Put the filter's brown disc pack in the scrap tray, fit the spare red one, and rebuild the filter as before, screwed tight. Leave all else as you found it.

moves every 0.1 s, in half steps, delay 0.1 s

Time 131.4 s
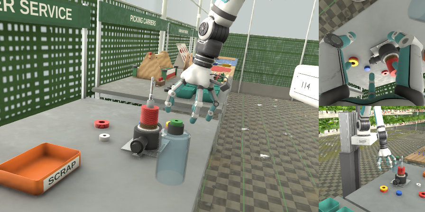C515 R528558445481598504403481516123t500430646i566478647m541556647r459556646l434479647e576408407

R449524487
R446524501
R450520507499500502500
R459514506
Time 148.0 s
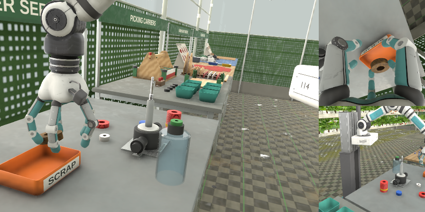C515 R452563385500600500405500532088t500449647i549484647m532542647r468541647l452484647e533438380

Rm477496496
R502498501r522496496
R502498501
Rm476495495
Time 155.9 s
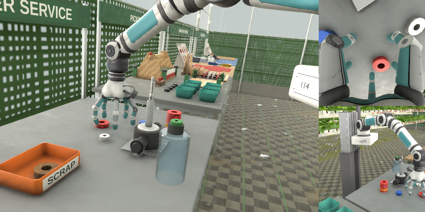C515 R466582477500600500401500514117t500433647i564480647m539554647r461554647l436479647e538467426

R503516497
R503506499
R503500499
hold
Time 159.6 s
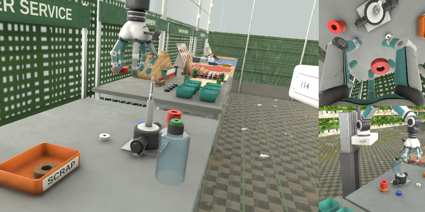C515 R483528464500600500401500514087t500449647i548485646m532540647r467541647l452485646e556422412

R572458439m486498498r514497498
R577472437r515497498
R577488437m485499498
R571506443r516498498
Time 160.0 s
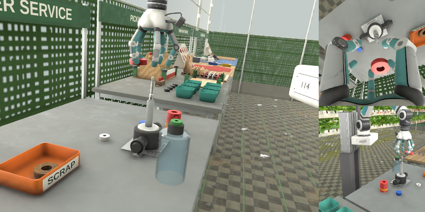C515 R499521450500600500401500514087t500449647i548485646m532540647r467541647l452485646e570408402

R555518457m484499498
R533524474r517498497
R515522489
Rm483499498
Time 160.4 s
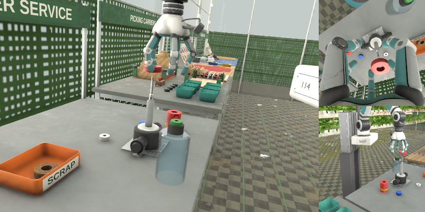C515 R509525442500600500401500514087t500449647i548485646m532541647r468541647l452485646e578403396

Rr518498497
Rm482499497
Rr519498497
Rm481498497
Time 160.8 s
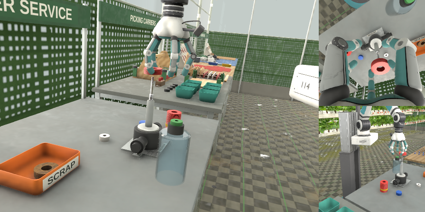C515 R509526442500600500401500514088t500449647i548485646m532542647r468541647l452485646e577403396

hold
R502500501m480497497r520498497
hold
hold
R504508501m479496496r521499496
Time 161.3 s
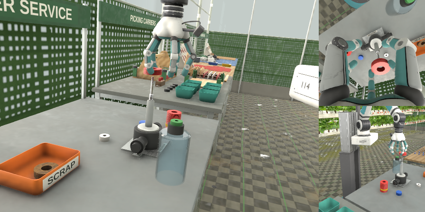C515 R509526442500600500401500514088t500449647i548485646m532542647r468541647l452485646e577403396

R506522500
R504540500m478496496
R502554501r522498496
R502564501m477496496
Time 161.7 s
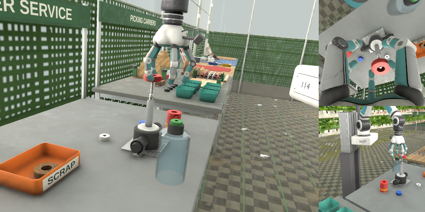C515 R509533442500600500401500514088t500449647i548485646m532542647r468542647l452485646e575405398

R503566499r523497496
R503552499
R503536499m476495495
R503528499501500503500r524496496
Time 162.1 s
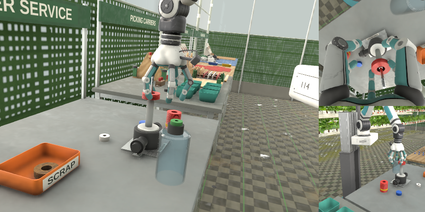C515 R509546442500600500401500514088t500449647i548485646m532542647r468542647l452485646e568410403

R503524499502500507500
R504522500500498511500m475495495
R504520500501498513500r525496495
R504518500504500518500m474495495
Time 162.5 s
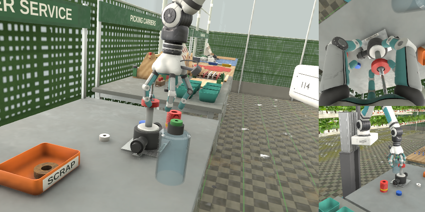C515 R509552442495600500401495514088t500449647i548485646m532542647r468542647l452485646e567411404

R504514500504500523500r526495495
R503516499503500520500
R502522501501500513500m473495495
R502536501r527495495
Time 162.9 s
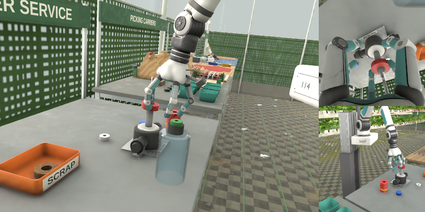C515 R509556442480598503403480513088t500449647i548485646m532542647r468542647l452485646e568411405

R502548501m473495494
R503554499m472495494
R503548499r528495494
R503534499
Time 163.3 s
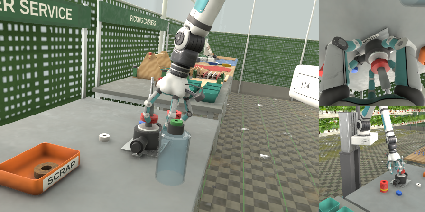C515 R509567442479598503403479513088t500449647i548485646m532542647r468542647l452485646e563416410

R502520501m471494494
hold
R503500499r529494494
Rm470494493
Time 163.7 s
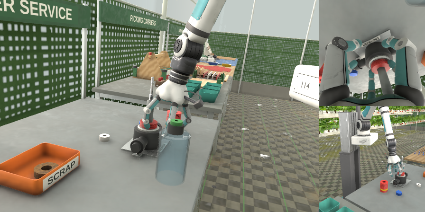C515 R509570442479598503403479513088t500449647i548485646m532542647r468542647l452485646e560419412

hold
Rt500498500i502499500m499501500r501501500l498499500
Rt500495500i505498500m501504500r499504500l495498500
Rt500491500i508497500m503508500r497508500l492497500
Rt500489500i510496500m505511499r495512499l490496500
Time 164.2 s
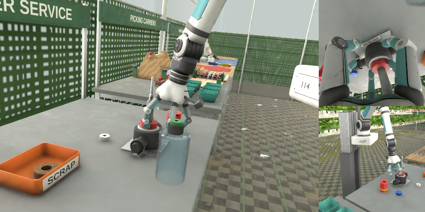C515 R509571442479598503403479513091t500447647i550484646m533543647r467543647l450484646e560419412

Rt500489500i511496500m507514499r493514499l489496500
Rt500489500i512496500m507512499r493511499l488496500
Rt500489500i512496500m506508500r494508500l488496500
Rt500488500i512496500m506507501r494506501l488496500
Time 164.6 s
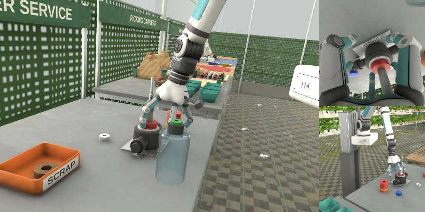C515 R509571442479598503403479513119t500434647i562480647m540556646r460556646l438480647e560419412

Rt500488500i511497500m506507501r494507501l489497500
Rt500489500i511497500m506508500r494508500l489497500
Rt500491500i511497500m506508500r494508500l489497500
Rt500493500i510497500m506507500r494508500l490497500
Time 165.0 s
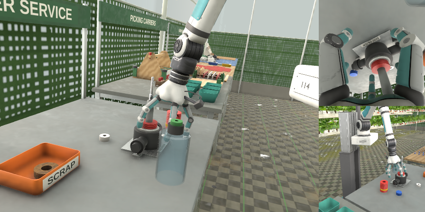C515 R509571442479598503403479513145t500419647i576475647m547565647r453565647l424475647e560419412

Rt500493500m504505500
Rt500496500
hold
R504498500t500504500i498500500m499498500r501498500l502500500
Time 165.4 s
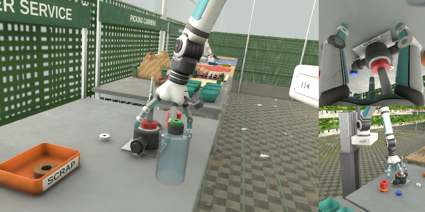C515 R509571442479598503403479513158t500410647i586472647m553573646r447573647l414472647e560419412

R516492497t500508500i495501500m497495500r503495500l505502500
R532484495t500511500i492502500m495493500r505493500l508503500
R546476498t500510500i491503500m494492500r506492500l510503500
R555472508t500508500i490504500m494492500r506492500l510503500
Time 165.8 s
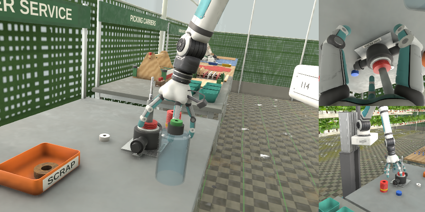C515 R513569442479598503403479513151t500418647i581474647m550568647r450568647l419474647e562417412

R556468534t500505500i490504500m493491500r506491500l510503500
R551468562501500498500t500504500i490503500m493491500r506492500l510503500
R545474585500502496500t500505500i497501500m497497500r502497500l504501500
R536480597t500506500i497501500m497497500r502497500l504501500
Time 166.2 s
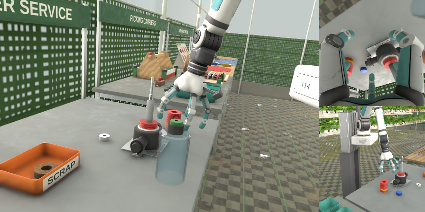C515 R524563449479598503403479513128t500426647i569478647m542558647r458558647l431478647e572412413

R532486602499500497500t500501500i499500500m499499500r501500500l501500500
R528490600501500496500t500505501i485505500m490486500r510487500l515505500
R522502594501500496500t500497500i500500499m500499500r500500499l500500499
R518514584t500501499i500500499r500500499l500500499
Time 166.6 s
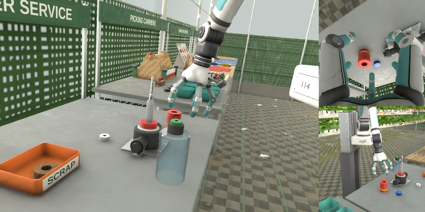C515 R531559471482598502403482514119t500431647i564479647m538553647r461555647l436479647e577415421

R511522555501500498500t500501499
R505524527
R502514507l499500500
hold
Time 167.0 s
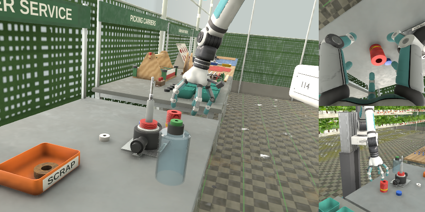C515 R534564485483599502402483514118t500432647i564479646m539554647r461554646l437479646e576421430

hold
R501498498
hold
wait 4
R500512496
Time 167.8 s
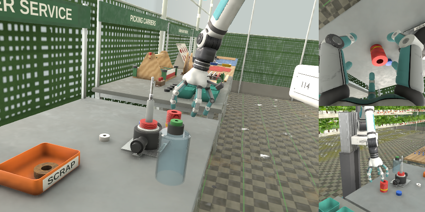C515 R534565485483599502402483514118t500433647i564479646m540554647r461555646l436479646e576422430

R500526496
R499538497
R501546498
R501548496
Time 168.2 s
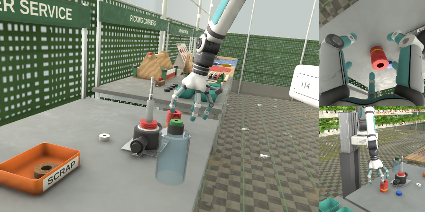C515 R534570485483599502402483514118t500433647i564479646m540554647r461555646l436479646e574425433

R501542498
R501532498
R503520499
R503508499
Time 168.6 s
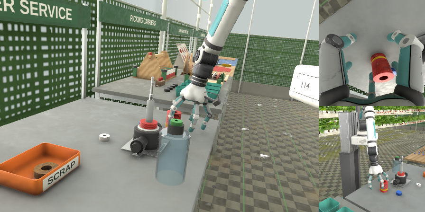C515 R534580484483599502402483514118t500433647i564479646m540554647r461555646l436479646e572431437

hold
R501498498
Rt500502500i498501500m499499500r501498500l502501500
Rt500505500i494502500m497496500r503495500l506502500
Rt500509500i491503500m495493500r505492500l509503500
Rt500510500i489503500m494492500r507491500l511503500
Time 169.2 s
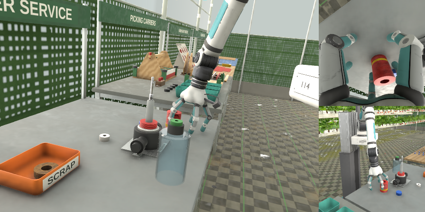C515 R534581484483599502402483514115t500435647i562480646m539553647r461553646l438480646e572432437

Rt500508500i489503501m493491500r507491501l511503501
Rt500505500i495502500m497496500r503496500l505502500
Rt500504500i495502500m500501500r503496500l504502500
Rt500501500i499500500m499500500r501500500l501500500
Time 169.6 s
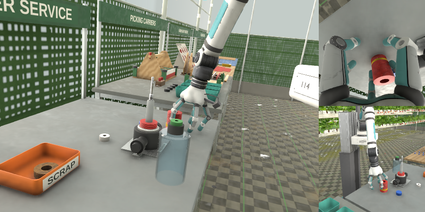C515 R534581484483599502402483514096t500445647i551483647m534545647r466545647l449483647e572432437

Rt500507498i489504498m491490498r508491498l512504498
Rt500517496i476508494m482477494r517479494l525508494
Rt500525493i466511487m476469488r524470488l534511487
Rt500496502i507497502m497502501r502503501l492497502
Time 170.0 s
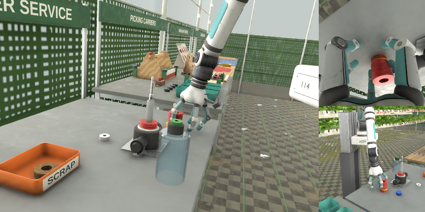C515 R534581484483599502402483514083t500453645i541487645m533538646r467538646l460487645e572432437

Rt500487503m499511502r502513502
Rt500484504m499518504r502519504l476492507
Rm498511502r503512502
Ri504499500m496508500r504507500
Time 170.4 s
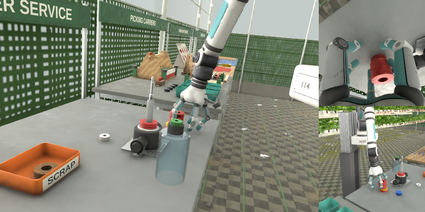C515 R534581484483599502402483514087t500451646i544485647m534539647r467541647l455485647e572432437

Rm493505500r505503500
Rr505500499
Rm492500499r506498499
Rm492498499r507496499
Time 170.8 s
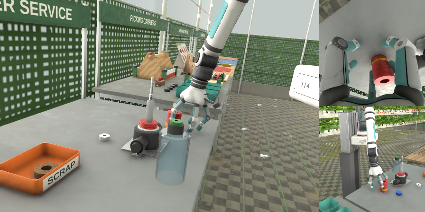C515 R534581484483599502402483514095t500449647i548484647m534547647r467548647l452484647e572432437

Rm491497499r507495499
Rm491496499r508494499
Rm491496499r509494499
Rm491495499r510494499
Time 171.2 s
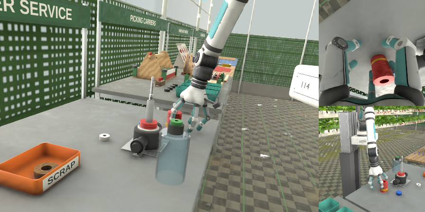C515 R534581484483599502402483514093t500449647i548484647m533546647r466546647l452484647e572432437

Rm490495499r510494499
Rm489495499r511494499
Rm489495499
Rm489495498r512495499
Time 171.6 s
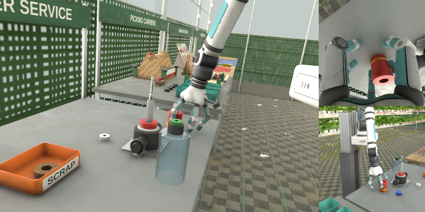C515 R534581484483599502402483514090t500449647i548484647m532544647r467542647l452484647e572432437

Rm488495498r513495499
R501492498
R501482498m487496498r514496498
R501466498m486496498
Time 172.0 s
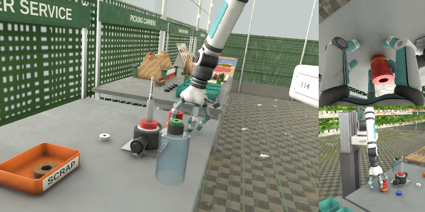C515 R534580484483599502402483514088t500449647i548484647m533541647r467541647l452484647e572432437

R500450496r514497498
R495430490m485496498r515497498
R491416479
R484410468499500502500m484497498r516497498
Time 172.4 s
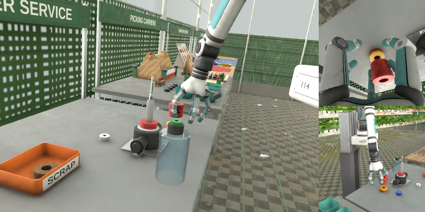C515 R533570483483599502402483514087t500449647i548484647m533541646r468540647l452484647e574425432

R478408457
R470412448501500503500m483497498
R467418441r517498497
R464424435499500502500m482497498
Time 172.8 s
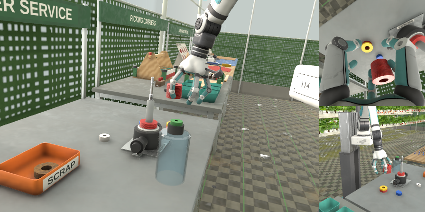C515 R528550475482598503403482514087t500449647i548484647m533541647r467541647l452484647e578412418

R463428433r518498497
R460434429499500504500m481497497
R459440427r519498497
R460450429
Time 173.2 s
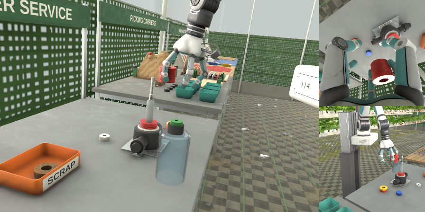C515 R519535460480598503403480514087t500449647i548484647m532541647r467541647l452484647e583404403

R463460435499498502500m480498497r520498497
R469478446r520498496
R479494460499500502500m479498496r521498496
R488506476
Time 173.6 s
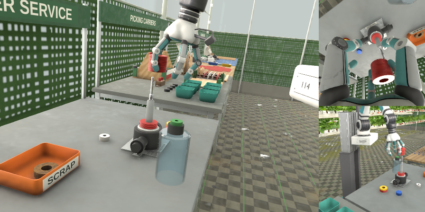C515 R511526445480598503403479513087t500449647i548484647m532541647r468541647l452484647e585400394

R493512489499500502500m478498496r522497496
hold
hold
Rm477498496r523496496
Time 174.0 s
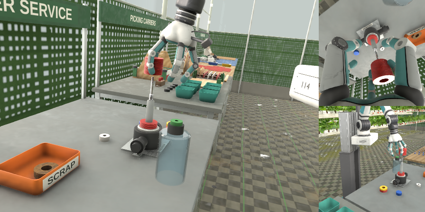C515 R509528442479598503403479514088t500449647i548484647m532541647r468542647l452484647e584401394

hold
Rr524496496
Rm476498496
Rr525495495
R502498501m475499495
hold
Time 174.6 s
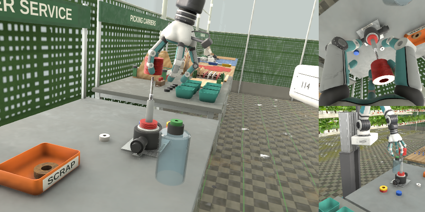C515 R509528442479598503403479514088t500449647i548484647m532541647r468542647l452484647e584401394

Rr526495495
Rm475498495
Rm474497495r527494495
R503504499r527494494
R503512499r528494494
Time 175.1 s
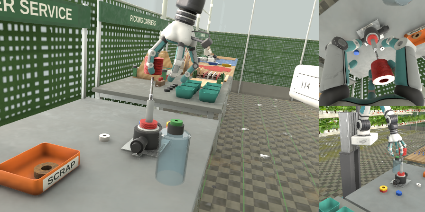C515 R509528442479598503403479514088t500449647i548484647m532542647r468542647l452484647e584401394

R503526499m473497494
R502542501
R502554501m472497494r529494494
R503560499m472496494
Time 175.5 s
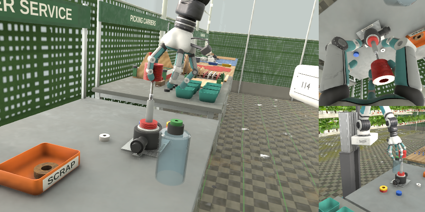C515 R509534442479598503403479514088t500449647i548484647m532542647r468542647l452484647e581402396

R503558499r529493493
R503552499m471496494r530493493
R503544499
R503542499
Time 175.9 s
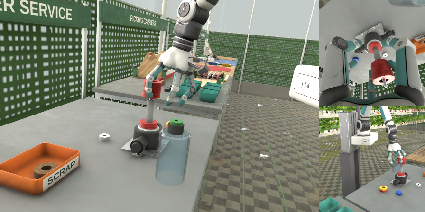C515 R509547442479598503403479514088t500449647i548484647m532542647r468542647l452484647e573407402

R502542501m470496493r531493492
R502546501
R503548499
R501546498m469495493r532493492
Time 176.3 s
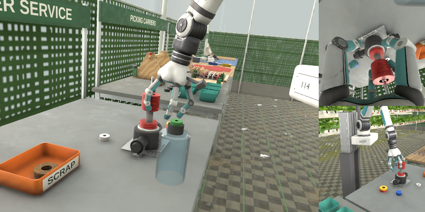C515 R509556442479598503403479514088t500449647i548484647m532542647r468542647l452484647e567412407

R501536498
R503522499
R502510501m468495492r533493492
hold
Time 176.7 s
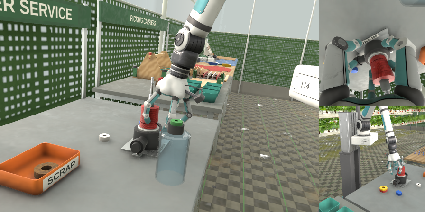C515 R509566442479598503403479514088t500449647i548484647m532542647r468542647l452484647e562416410

hold
Rm467495492r534493491
Rt500498500i502500500m499501500r501501500l498499500
Rt500494500i506498500m501504500r499505500l494498500
Rt500491500i509497500m503508500r496509500l491497500
Rt500489500i511497500m505512500r495512500l489497500
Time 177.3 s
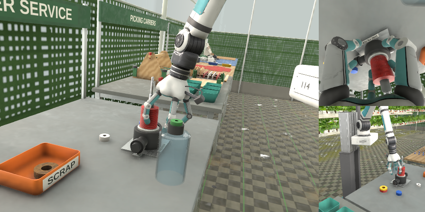C515 R509567442479598503403478514092t500447647i550484647m534543647r467543647l450484647e562417410

Rt500489500i511496500m507515499r493515499l489497500
Rt500489500i511496500m507511499r493511499l489497500
R503498499t500489500i511496500m506508500r494507500l489496500
Rt500488500i511496500m506506500r494506500l488496500
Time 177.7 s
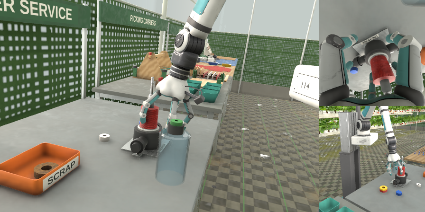C515 R509567442479598503403479514121t500434647i562480647m540557646r460557646l438480647e562417410

Rt500488500i511497500m506507501r494507501l488496500
Rt500487500i511497500m506508500r494508500l489496500
Rt500489500i511497500m507508500r494508500l489496500
Rt500492500i510497500m506507500r494507500l491497500
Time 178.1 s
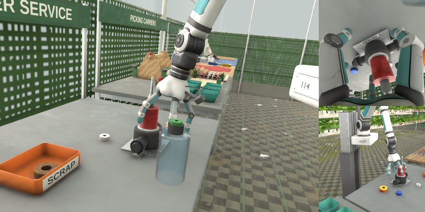C515 R509567442479598503403479514146t500419647i576475647m547566647r453566647l424475647e562417410

Rt500495500r496505500
hold
R503498499t500504500i499500500m499499500r501498500l501501500
R513492499t500510500i495502500m496495500r504495500l505502500
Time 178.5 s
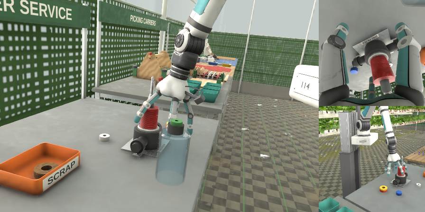C515 R509567442479598503403479514158t500410647i586472647m553573647r447573646l414472647e562417410

R527486497t500512500i492503500m495493500r506492500l508503500
R544478495t500510500i490503500m494492500r506492500l509503500
R556474498499500497500t500507500i490503500m494492500r506492500l510503500
R554472516500500496500t500505500i490503500m494491500r506492500l510503500
